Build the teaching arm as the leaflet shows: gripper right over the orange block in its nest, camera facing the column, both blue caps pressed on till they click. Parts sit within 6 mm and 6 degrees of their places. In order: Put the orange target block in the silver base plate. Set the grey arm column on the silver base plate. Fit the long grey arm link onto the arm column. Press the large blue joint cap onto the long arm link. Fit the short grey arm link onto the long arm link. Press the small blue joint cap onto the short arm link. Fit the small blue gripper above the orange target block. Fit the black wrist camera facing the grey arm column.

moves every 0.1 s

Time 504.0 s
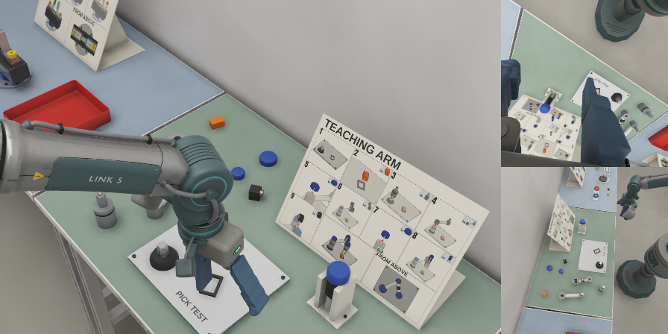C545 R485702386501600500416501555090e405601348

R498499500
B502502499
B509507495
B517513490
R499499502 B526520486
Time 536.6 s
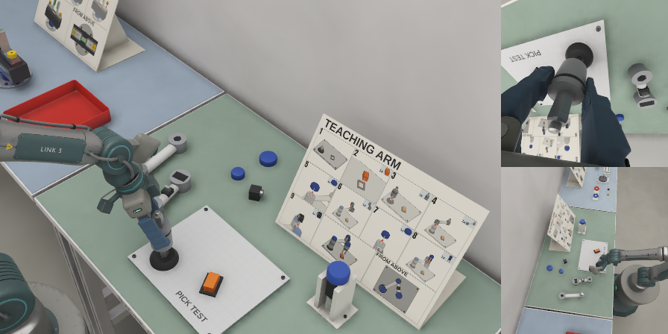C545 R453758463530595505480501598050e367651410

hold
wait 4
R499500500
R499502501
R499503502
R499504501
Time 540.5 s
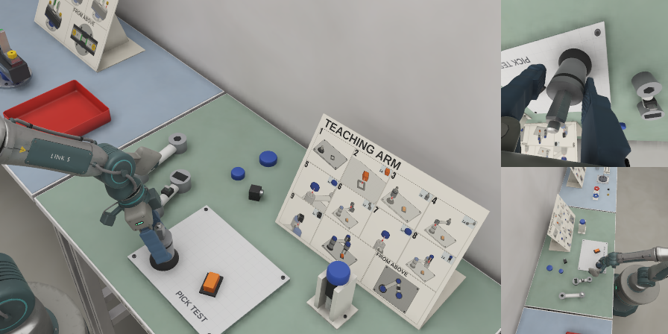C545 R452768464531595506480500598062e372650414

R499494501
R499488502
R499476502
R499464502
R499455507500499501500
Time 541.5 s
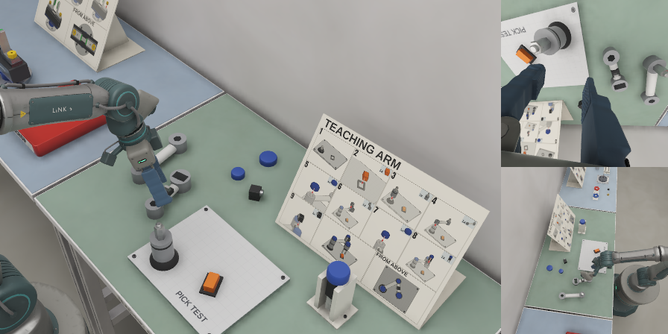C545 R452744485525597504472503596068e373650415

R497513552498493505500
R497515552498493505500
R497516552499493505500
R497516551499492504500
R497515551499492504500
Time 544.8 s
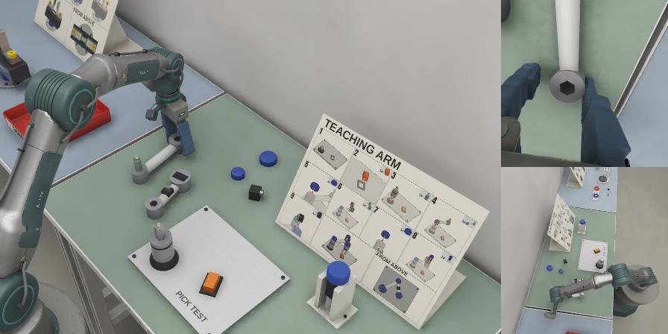C545 R449781560501600500438501578069e408682481

R499499499501500500460
R499498499500500500460
R500498499500500500460
R500498499500500500490
R500498498500500500490
R500499498500500500490
hold
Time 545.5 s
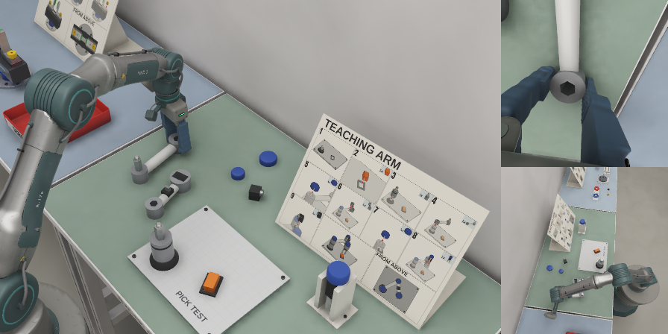C545 R449781560501600500438500578049e408682481

R500498499
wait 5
R500498498
hold
hold
hold
R500490499
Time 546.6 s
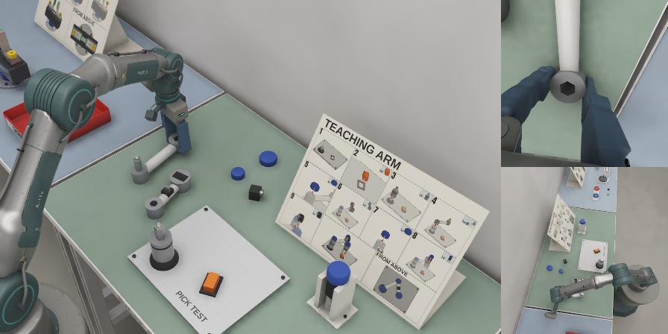C545 R449780560501600500438500578049e408682481

R500480497
R500467491500495500500
R500459483500489500500
R501462469499481500500
R502472456499474501500
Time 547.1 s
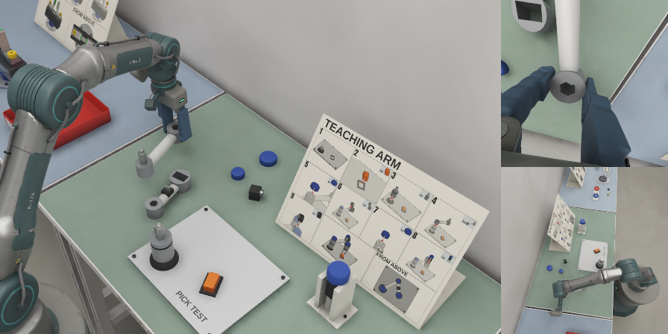C545 R449763550501600500422501563049e405673472

R502480450499470501500
R502484448499468501500
R502486448499467500500
R502487448499468500500
R502487447499468500500
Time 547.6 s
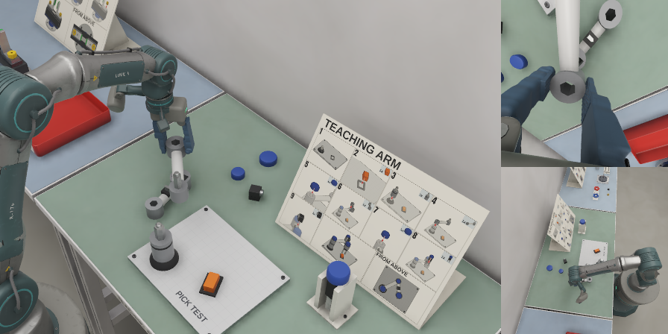C545 R450756523501600502400501506049e399660451

R502486448499468500500
R502486448499468500500
R502487448498468500500
R502487448498468500500
R502487448499468500500
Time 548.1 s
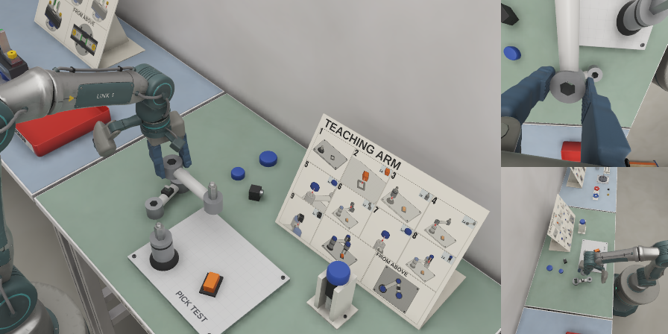C545 R451749495500600502415501447049e389653431

R502486448499467500500
R502486448499467500500
R502487448499468500500
R502487449499468499500
R502488451499469499500
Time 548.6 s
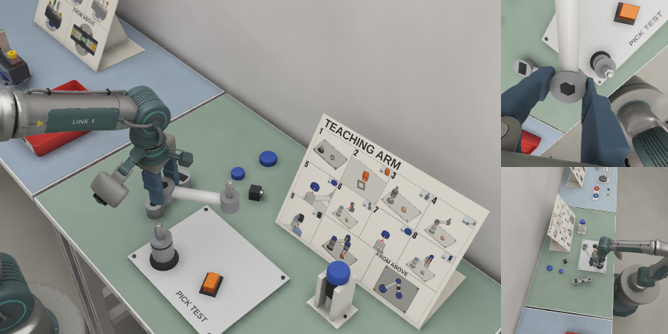C545 R452743469500600503457502410049e377651417

R502490454499471499500
R501496461499476499500
R501502470498482499500
R501507483498490499500
R500508494499496500500
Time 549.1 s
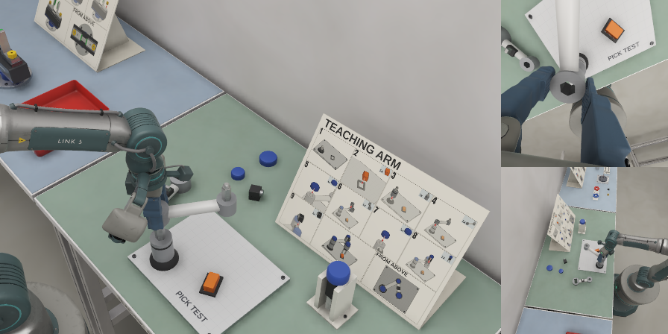C545 R453743451500600501496501400049e370651414

R499505498
hold
hold
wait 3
R499499500
R499499501501500499500
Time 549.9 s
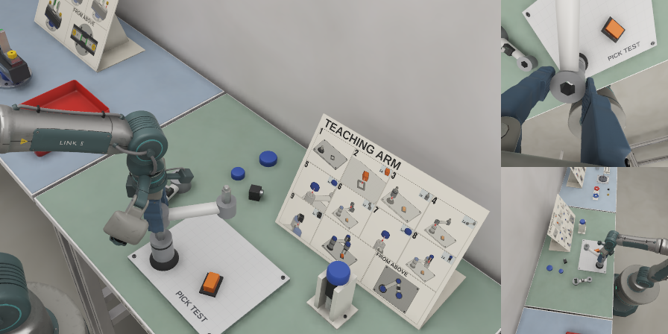C545 R453744451499600501496501400049e371651414

hold
hold
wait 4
R499500499
R499502499499500499500
R499504499499500498500
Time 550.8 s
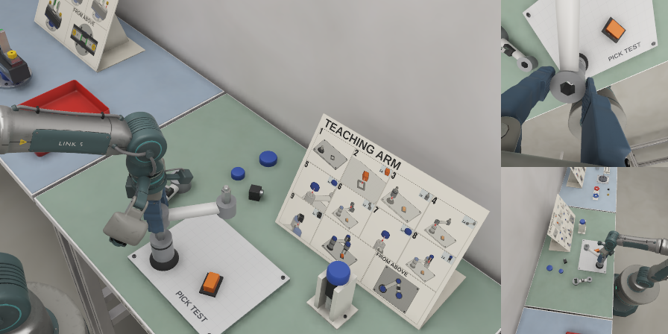C545 R453745451500600501496501400049e371651414

R499504499
R499504499
R499504500
R499505500
R499504500
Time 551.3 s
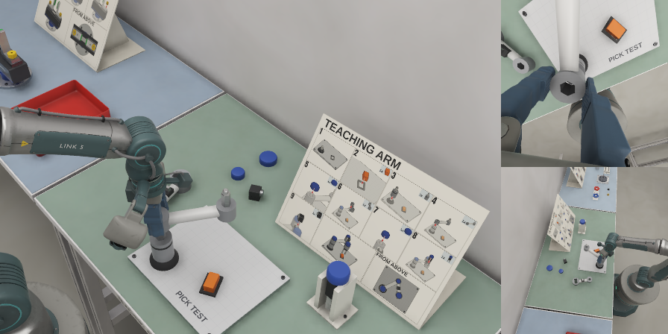C545 R453748451501600500496500400049e371651414

R499504499
R499504499
R499504500
R499504500
R499505499
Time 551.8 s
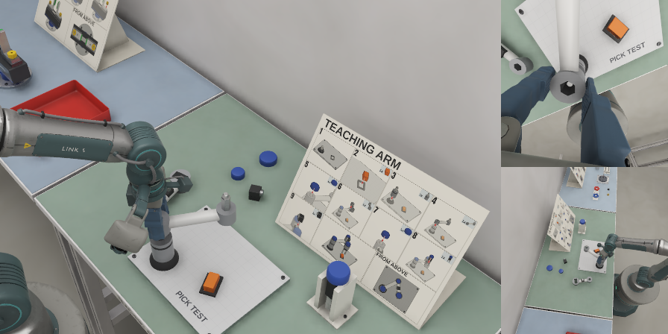C545 R453751451501600500496500400049e372650415

R499505499
R499504500
R499504500
R499504500
R499504499
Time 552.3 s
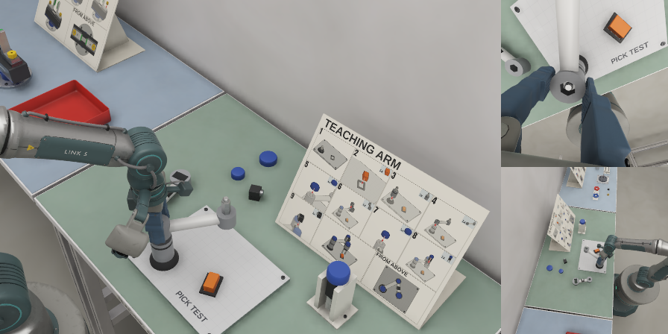C545 R453754451501600500496500400049e373650415

R499504499
R499504500
R499504500
R499504500
R499502499
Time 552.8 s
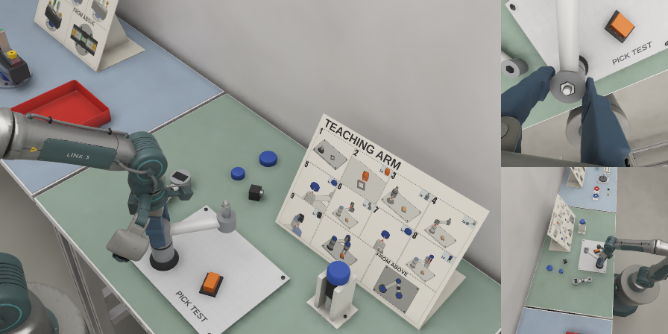C545 R453757451501600500496500400049e375650416

R499500499
hold
hold
R499500500499500500512
hold
hold
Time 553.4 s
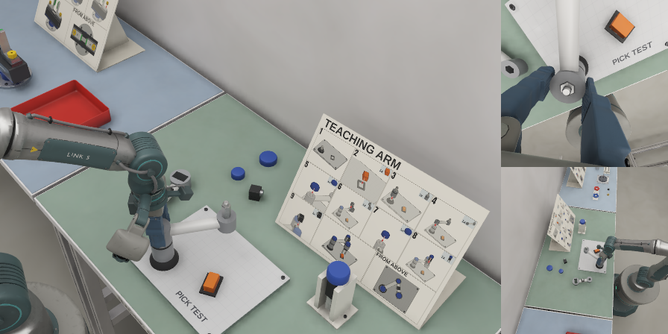C545 R453757451501600500496500400055e375650416

hold
hold
hold
R499494498
R499486497
R500473498501501500500
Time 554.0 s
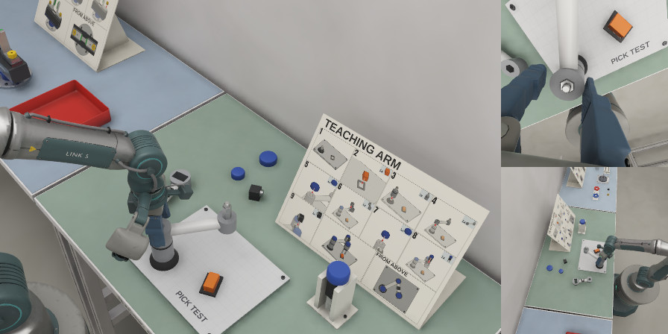C545 R453755450501600500496500400061e373650415

R502463503501503500500
R509465517502509500500
R518474532503516500507
R524492541504522500500
R526507545505525500500
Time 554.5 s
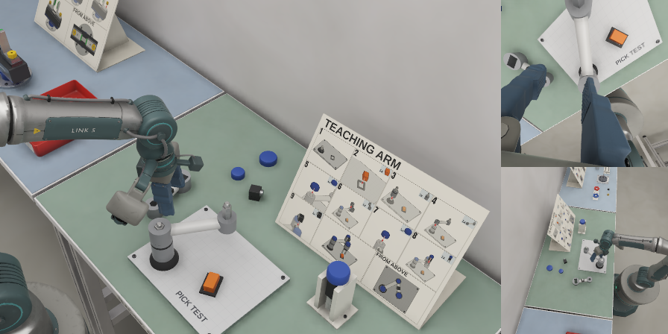C545 R460741462502600504474504404065e378651417

R527514547506525501500
R527515547506525501500
R526516546506525501500
R526516546507525501500
R527516547507525502500
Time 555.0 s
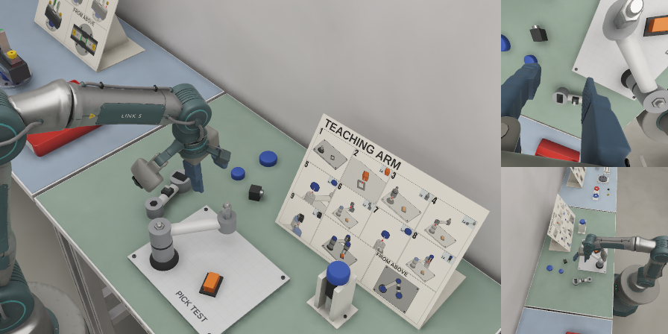C545 R475749487504599513432512427068e397654430

R527516547507525502500
R527516547507525502500
R527515547507525503500
R527515546507525504500
R527516546507525504500
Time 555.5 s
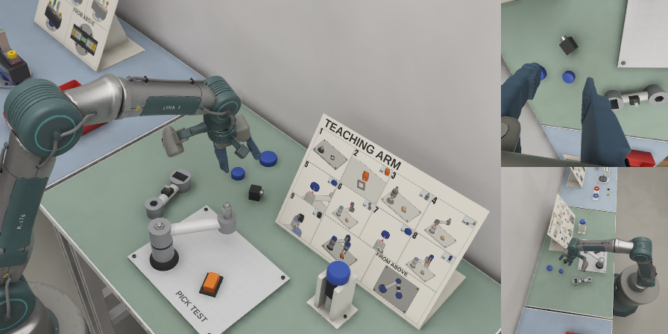C545 R490758513505598521406512468068e415664445

R526516547507525504500
R526516547508524505500
R526516545508523505500
R523516541507521504500
R518517533505516503500
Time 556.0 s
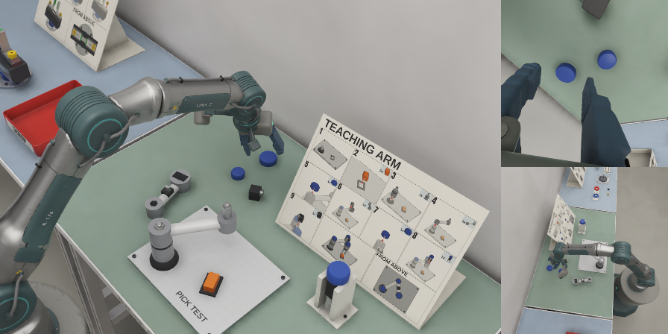C545 R505767537507595530401503512068e429679460

R513516524504511502500
R507513515503506501500
R502509507
R500505502
hold
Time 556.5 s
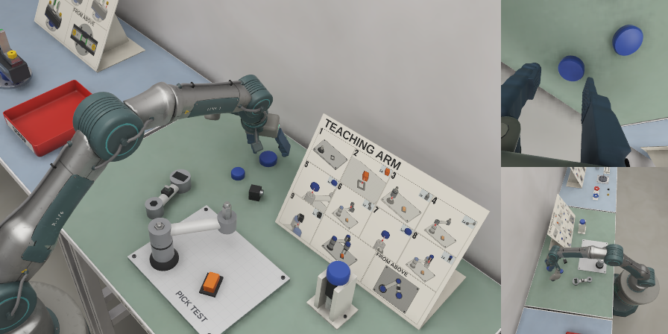C545 R509774544508594533403500523068e433686465

hold
hold
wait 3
R500503502
R500508504501500500500
R501513505
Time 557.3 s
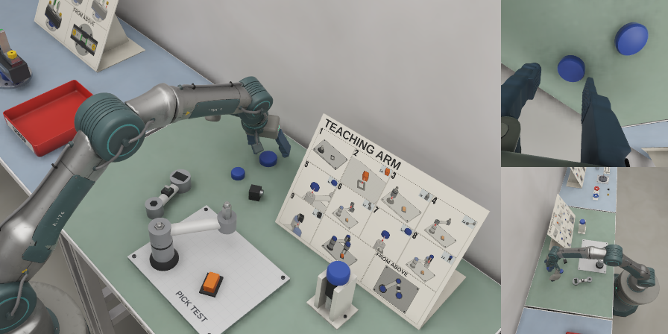C545 R509776546508594533403500523068e434687465

R502514504
R503510503
R502506502
R501501500501500499500
hold
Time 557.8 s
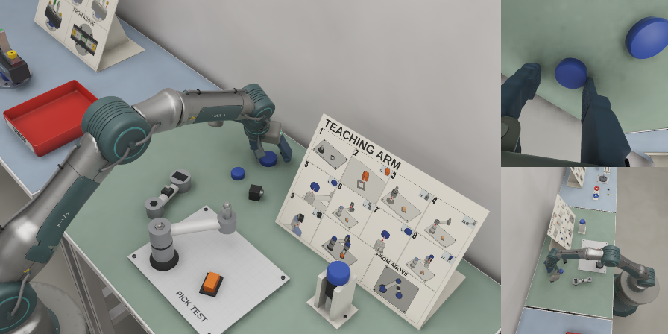C545 R510781547508594534403500523068e436690467

R499498499
R499499500500500500460
R499499500500500500460
R499499499500500500460
R499498499500500500460
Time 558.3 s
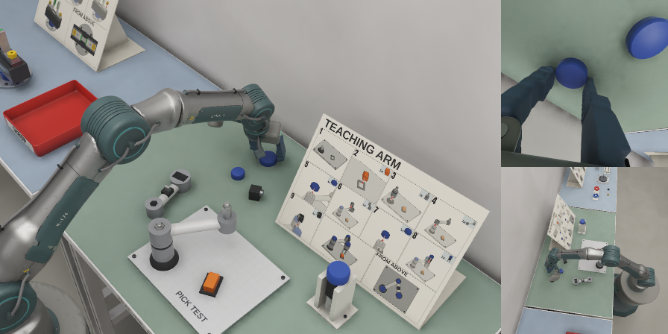C545 R510781547508594534403501523049e436690467

R499498499500500500490
R499499499500500500490
R499499499500500500490
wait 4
R499491499
R498483497500501500500
